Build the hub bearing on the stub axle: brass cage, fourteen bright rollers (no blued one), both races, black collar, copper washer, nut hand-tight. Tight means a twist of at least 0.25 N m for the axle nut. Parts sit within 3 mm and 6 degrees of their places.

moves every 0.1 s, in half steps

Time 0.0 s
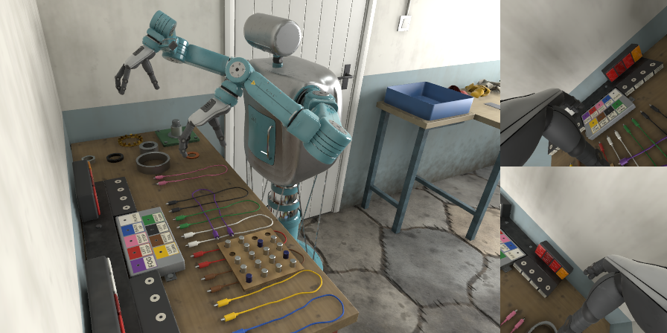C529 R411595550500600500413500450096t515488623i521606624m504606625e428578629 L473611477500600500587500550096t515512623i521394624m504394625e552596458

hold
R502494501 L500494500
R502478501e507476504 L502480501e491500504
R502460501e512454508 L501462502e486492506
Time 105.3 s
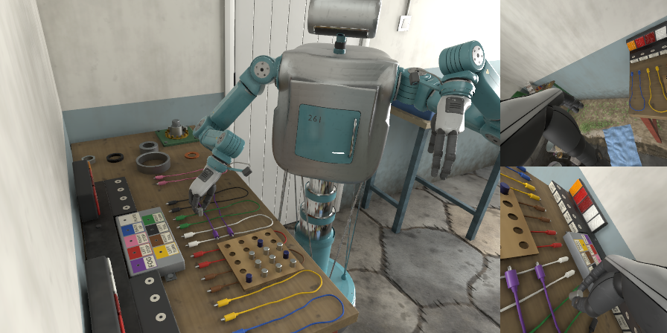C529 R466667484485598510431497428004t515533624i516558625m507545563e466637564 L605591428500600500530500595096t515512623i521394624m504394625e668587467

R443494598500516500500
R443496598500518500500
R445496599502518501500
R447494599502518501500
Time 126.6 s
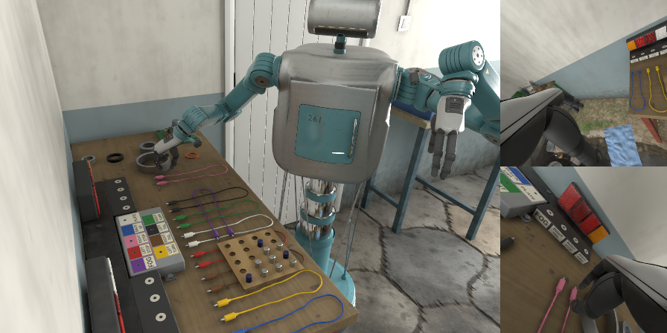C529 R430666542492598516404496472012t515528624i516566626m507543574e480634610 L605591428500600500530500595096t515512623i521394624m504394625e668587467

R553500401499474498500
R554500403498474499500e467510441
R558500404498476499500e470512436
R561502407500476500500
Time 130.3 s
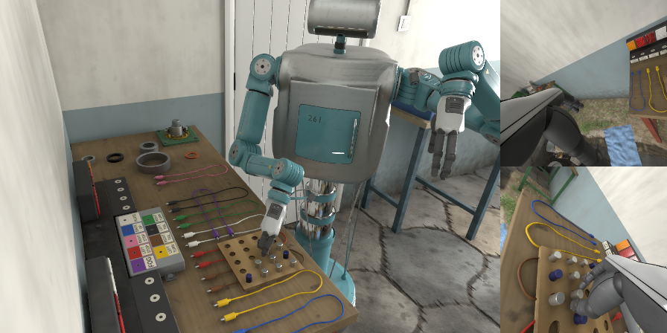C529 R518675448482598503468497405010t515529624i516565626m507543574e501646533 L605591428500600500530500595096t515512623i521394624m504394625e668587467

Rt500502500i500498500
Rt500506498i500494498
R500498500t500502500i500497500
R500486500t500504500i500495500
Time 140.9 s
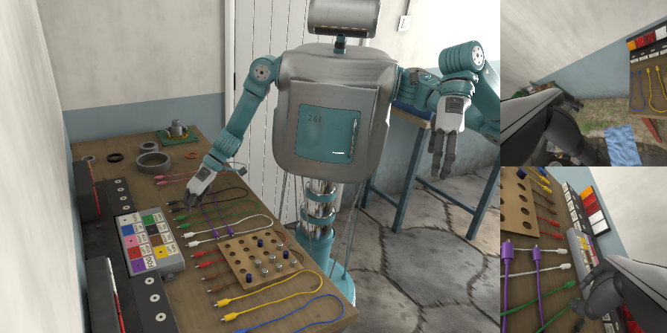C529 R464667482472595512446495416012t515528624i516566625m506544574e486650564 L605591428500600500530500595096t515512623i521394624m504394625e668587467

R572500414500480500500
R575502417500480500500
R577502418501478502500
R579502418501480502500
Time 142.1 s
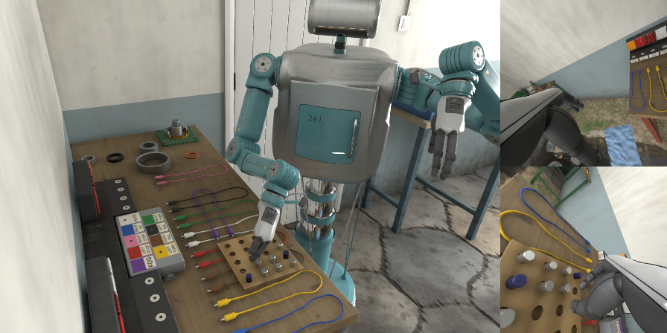C529 R510669436465594504483497402012t515528624i516566625m506544574e500639523 L605591427500600500530500595096t515512623i521394624m504394625e668587467

R508504492499498498500
hold
hold
hold
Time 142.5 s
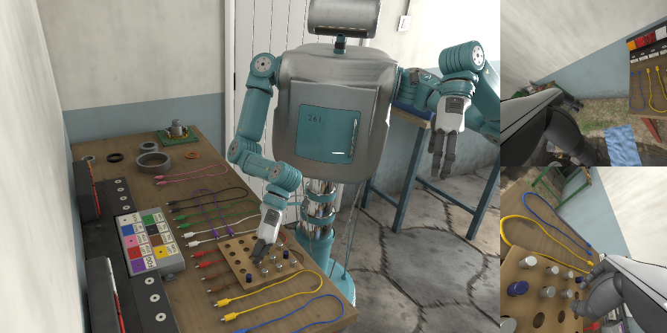C529 R511670435466594503484497401012t515528624i516566625m506544574e500638522 L605591428500600500530500595096t515512623i521394624m504394625e668587467

hold
R504510501
R506520500
R509526498
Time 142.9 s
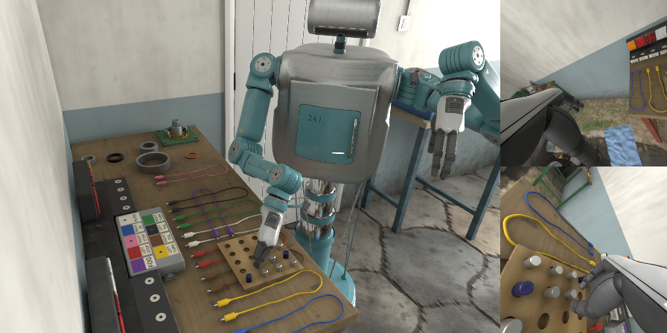C529 R511672435466594503484497401012t515528624i516566625m506544574e501639523 L605591428500600500530500595096t515512623i521394624m504394625e668587467

R506524500
R504516501
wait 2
Rt500501501i500498500
Rt500503501i500495500
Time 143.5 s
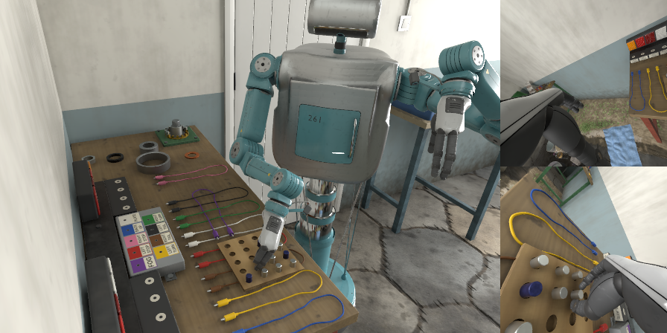C529 R512675435466594503484497401012t515528624i516566625m506544574e502640523 L605591427500600500530500595096t515512623i521394624m504394625e668587467

Rt500504500
Rt500501500i500499500
Rt500506499i500495499m500500499
Rt500502500i500498500m500499500
Rt500503499i500497499m500500499
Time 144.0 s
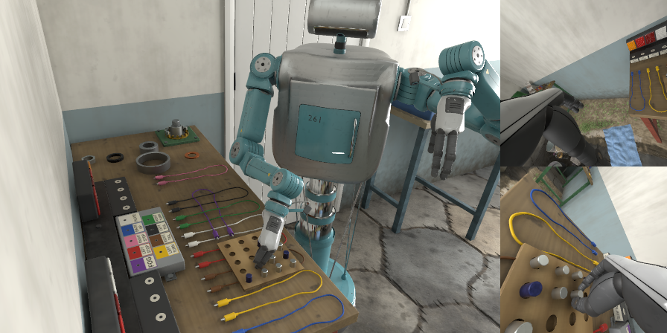C529 R512675435466594503484497401005t515532624i516561625m506544574e502640523 L605591428500600500530500595096t515512623i521394624m504394625e668587467

Rt501506498i501493498m500500498
Rt501511496i502488496m500500497
Rt501512496m500500497
R500498500m500500497
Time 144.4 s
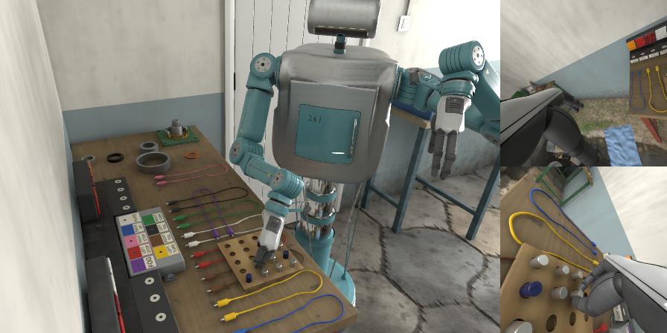C529 R512675435466594503484497401003t515533624i516559625m506544572e502640523 L605591427500600500530500595096t515512623i521394624m504394625e668587467

R498488499m500500497
R493476502m500500497
R473468513t501511497m500500497
R449468527500502500500
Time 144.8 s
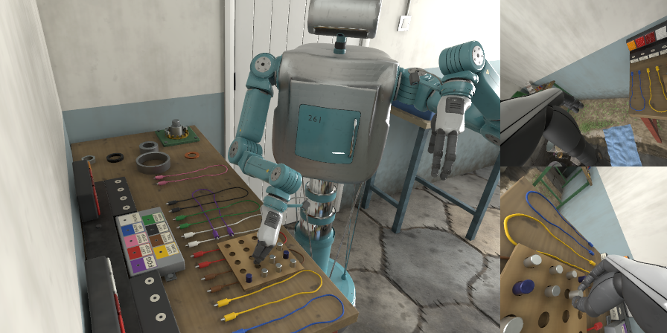C529 R511672435466594502484497401003t516534623i516559625m506544568e500639524 L605591427500600500530500595096t515512623i521394624m504394625e668587467

R425476539500504500500m500500497
R409482549502506501500
R403486556502506501500
R403488558500506500500m500501498e430500557
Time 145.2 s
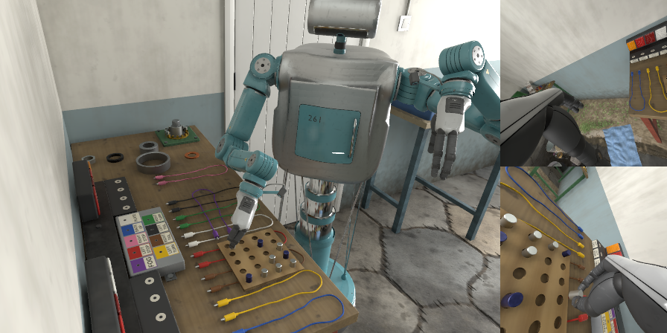C529 R492667446466594504480497402003t516534624i516559625m506544565e488641533 L605591427500600500530500595096t515512623i521394624m504394625e668587467

R404492560500506500500
R406492561500506500500
R409492564500506500500
R410492568501506502500
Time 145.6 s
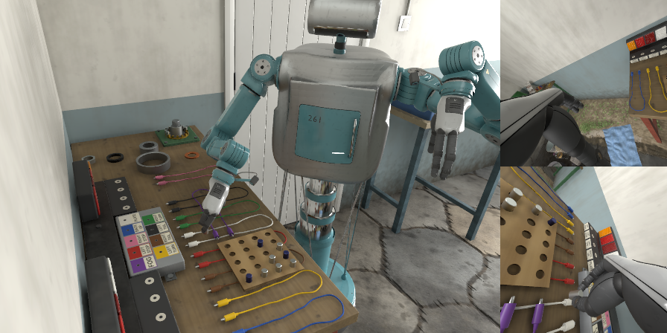C529 R472665459467594505476497403003t516534624i516559625m506545564e474640548 L605591427500600500530500595096t515512623i521394624m504394625e668587467

R412494571501506502500
R413494573500506500500
R418494577500508500500
R422494580500508500500
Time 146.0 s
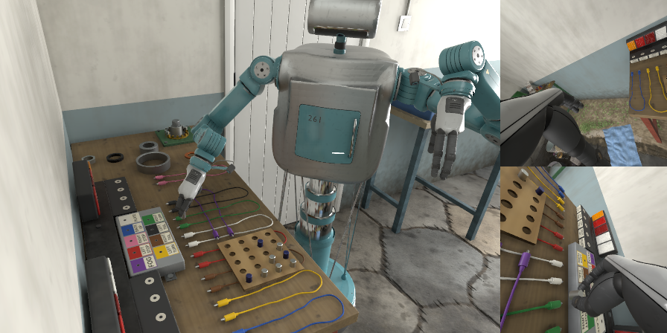C529 R456664473466594506473496404003t516534624i516559625m506545564e464636565 L605591427500600500530500595096t515512623i521394624m504394625e668587467

R423494582502506501500
R426494585502506501500
R432494589500508500500
R435494592500508500500
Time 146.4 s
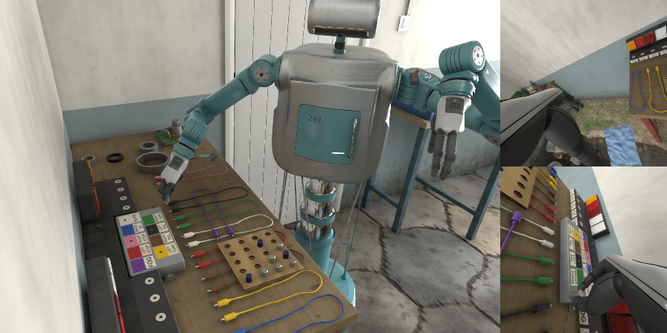C529 R439662494467594508467497406003t516534624i516559625m506545564e458626585 L605591427500600500530500595096t515512623i521394624m504394625e668587467

R438494595502506501500
R444496596502506501500
R447496599500508500500
R451496602500510500500
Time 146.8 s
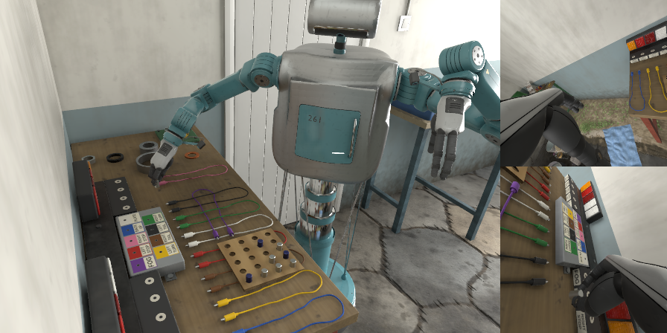C529 R427661514468594509463496407003t516534624i516559625m506545564e461619604 L605591427500600500530500595096t515512623i521394624m504394625e668587467

R456494606502508501500
R461494610502508501500
R467494609501508502500
R473494611501508502500
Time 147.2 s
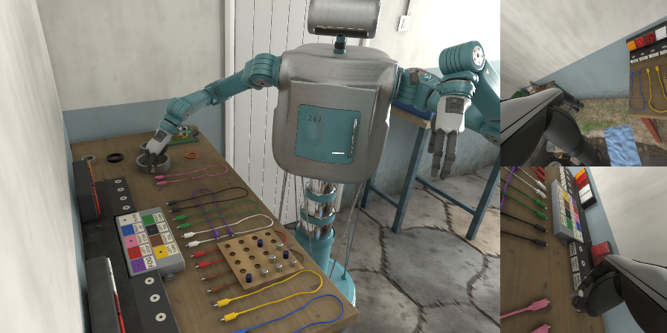C529 R418660537468594511458497409003t516534624i516559625m506545564e473617620 L605591428500600500530500595096t515512623i521394624m504394625e668587467

R479494611502508501500e571506549
R483496612502508501500e580526535
R488496611500506500500e580530525
R493498612500506500500e577522522
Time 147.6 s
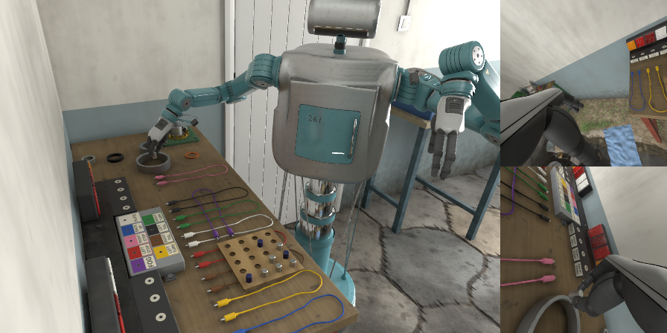C529 R415659561468594513454497412003t516534624i516559625m506545564e489620628 L605591427500600500530500595096t515512623i521394624m504394625e668587467

R500498612502508501500e573520514
R504498613502508501500e565510514
R506498612500506500500e560512508
R510498613501506498500e556504509
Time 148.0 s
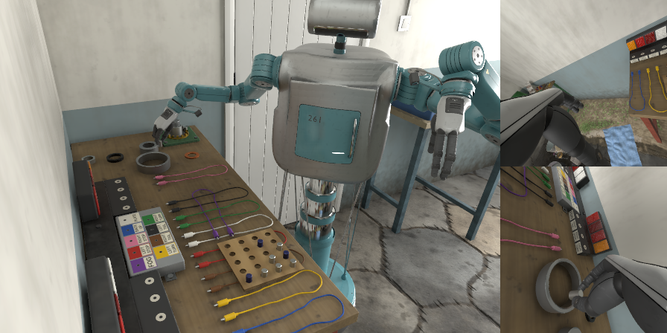C529 R416658585469594515449496414003t516534624i516559625m506545564e504623631 L605591428500600500530500595096t515512623i521394624m504394625e668587467

R515498610502506501500e551506504
R519500611502506501500e548506501
R521502610500506500500e543500504
R524502608500506500500
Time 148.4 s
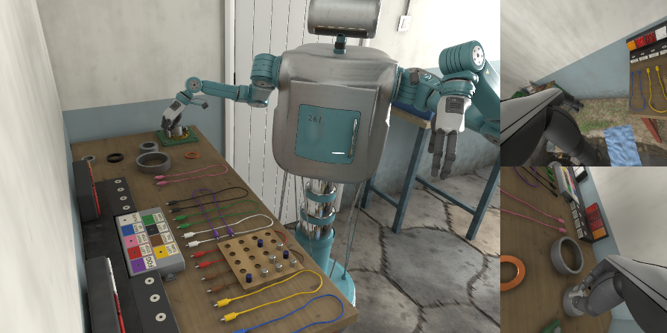C529 R420658609469594516446496416003t516534624i516559625m506545564e514624632 L605591427500600500530500595096t515512623i521394624m504394625e668587467

R528504609502506499500
R530506608502506499500e526504497
R532510607500506500500e521512491
R534518601500506500500e519502497
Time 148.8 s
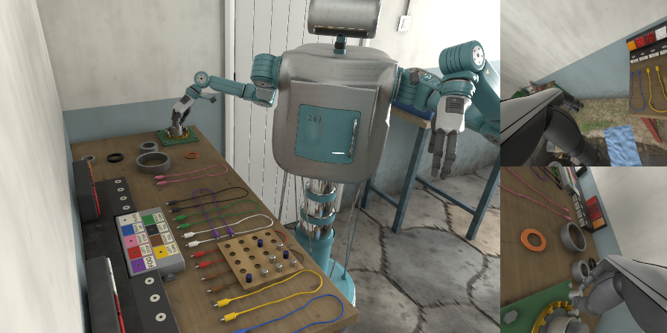C529 R426659632470594517442496419003t516534624i516559625m506545564e520624632 L605591428500600500530500595096t515512623i521394624m504394625e668587467

R532526588
R527532568502504501500
R516530540
R506522516
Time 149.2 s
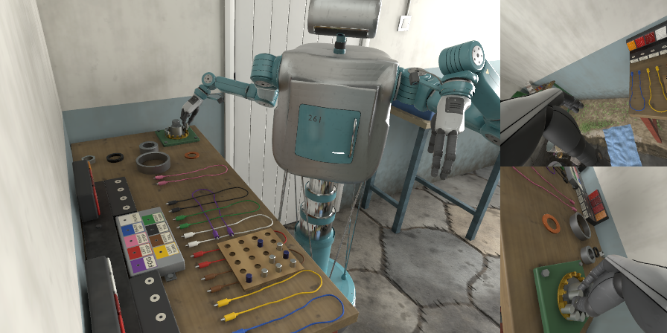C529 R432665646470594518440496420003t516534624i516559625m506545564e523623632 L605591428500600500530500595096t515512623i521394624m504394625e668587467

R499512502501500498500
hold
hold
hold
hold
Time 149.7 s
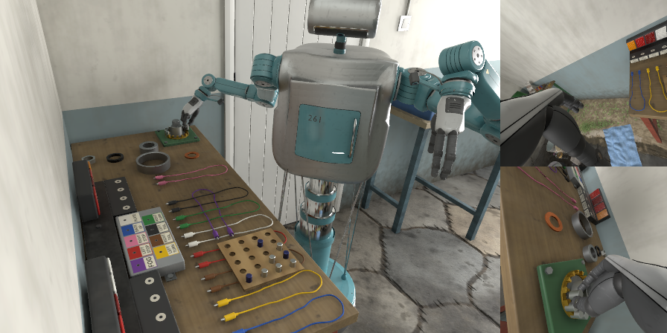C529 R432667647471594518440497420003t516534624i516559625m506545564e522624632 L605591428500600500530500595096t515512623i521394624m504394625e668587467

R500508500
R498518499
R498518499
R500510500
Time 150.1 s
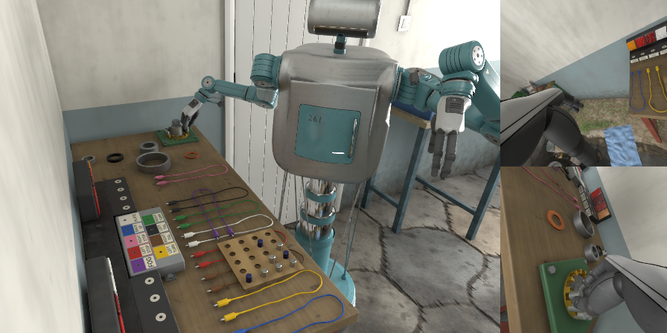C529 R431669647471594518440497420003t516534624i516559625m506545564e522625631 L605591428500600500530500595096t515512623i521394624m504394625e668587467

R498504499
R496502499
R496502499
hold
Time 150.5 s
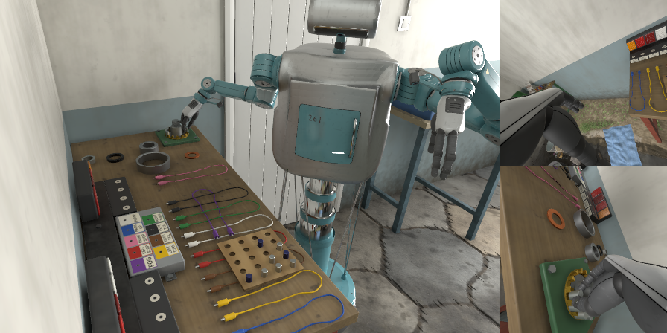C529 R431670647471594518440497420003t515534624i516559625m506545564e521625631 L605591428500600500530500595096t515512623i521394624m504394625e668587467

R502504501
R502506501
hold
hold
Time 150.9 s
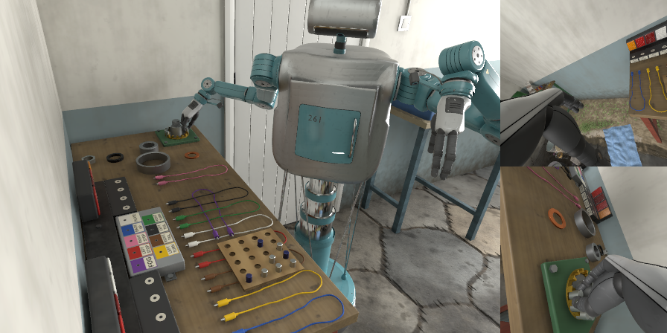C529 R431671647471594518440497420003t515534624i516559625m506545564e521625631 L605591428500600500530500595096t515512623i521394624m504394625e668587467

hold
Rt501505498i501494498
Rt500499500i500499500
Ri500501500
Rt500499500i500502500
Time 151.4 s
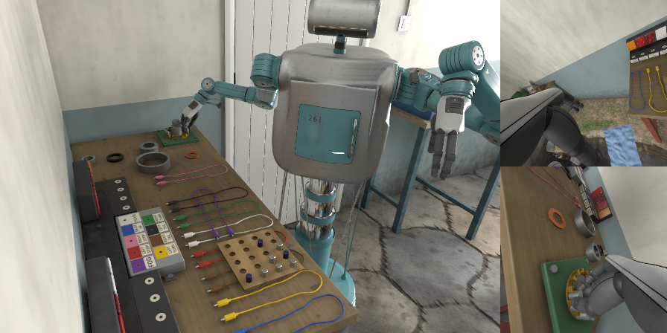C529 R431671647471594518440497420006t515532624i516560625m506545564e521625631 L605591428500600500530500595096t515512623i521394624m504394625e668587467

Rt500499500i500502500
hold
R500492500t500498500i500502500
R500480500i500502500
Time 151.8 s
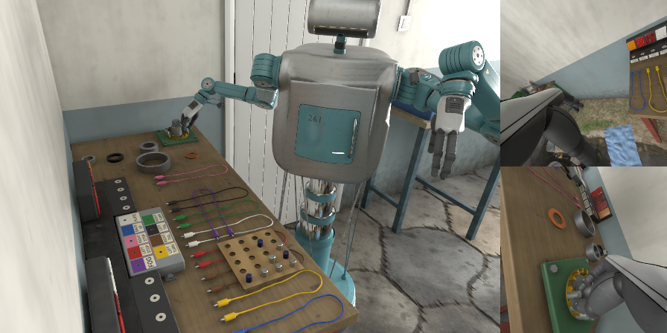C529 R431670647471594518440497420008t515531624i516562625m506545564e521625631 L605591428500600500530500595096t515512623i521394624m504394625e668587467

R499462487500498500500
R495446465500496500500t500498500i499502500m500499504
R493446438500492500500i499502500m500500504
R489460412500490500500i499502500m500499504
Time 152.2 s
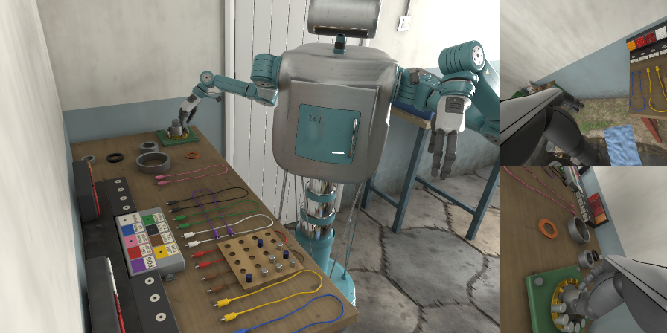C529 R430661640471594518442497418011t515528624i515565625m506544566e523622633 L605591428500600500530500595096t515512623i521394624m504394625e668587467

R488476395498488499500m500498505
R490486387498486499500
R492490386499484498500m500499504
R494496386499484498500e479520488
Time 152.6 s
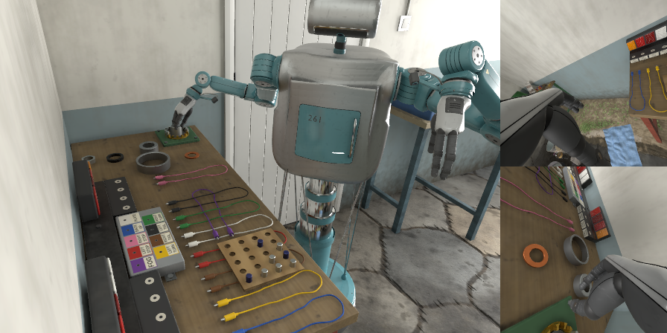C529 R428657620470594515449498414011t515528624i515566625m506542571e521624632 L605591428500600500530500595096t515512623i521394624m504394625e668587467

R497500385498486499500
R501500384500486500500m500501502
R505500387500484500500
R507504388499484498500
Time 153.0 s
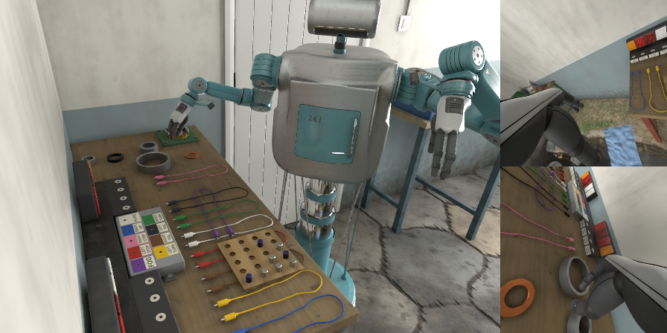C529 R428657592469594512460498408011t515528624i515566625m507543573e516628629 L605591427500600500530500595096t515512623i521394624m504394625e668587467

R509504386499484498500
R511504387498484499500
R515504388498484499500e457526469
R519506387501484498500e454528464
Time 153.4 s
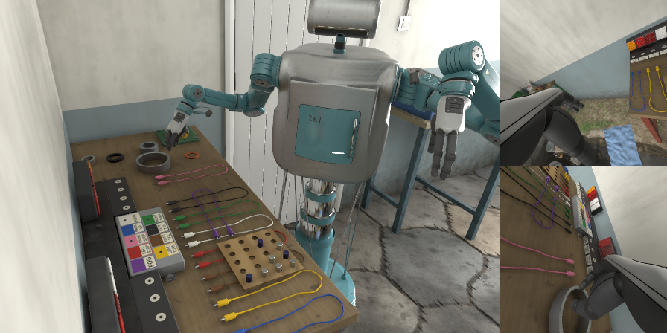C529 R430658568469595508471498404011t515528624i515566625m507543574e507633624 L605591428500600500530500595096t515512623i521394624m504394625e668587467

R523506388501484498500
R524506391498484499500
R528506392498484499500
R531506390499484498500
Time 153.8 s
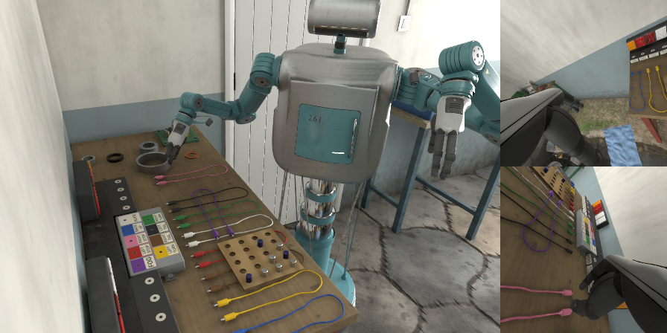C529 R435659544469595504482499402011t515528624i515566625m507543574e496637616 L605591428500600500530500595096t515512623i521394624m504394625e668587467

R535506391499484498500
R536506392499484498500
R540506395498484499500e458522434
R544506396498484499500e464522430
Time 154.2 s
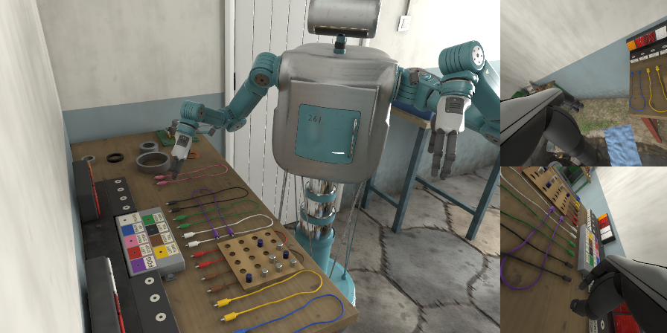C529 R443661521470595500494498400011t515528624i515566625m507543574e486641603 L605591428500600500530500595096t515512623i521394624m504394625e668587467

R548506397499484498500e467518424
R549506398501484498500e472514422
R553508399501484498500
R557508402499484498500
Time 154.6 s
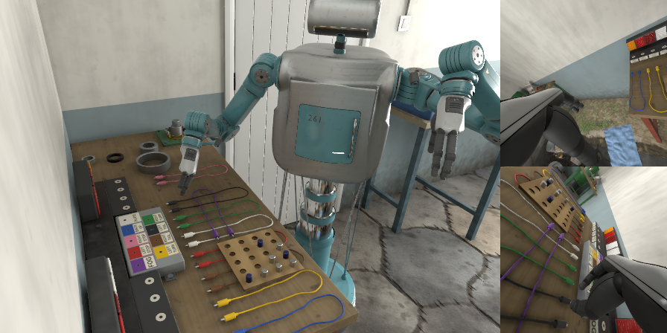C529 R453662499471596498505499400011t515528624i515566625m507543574e479645587 L605591428500600500530500595096t515512623i521394624m504394625e668587467

R560508403499484498500
R562508405498484499500
R564506406498484499500
R567506409499484498500e522510415
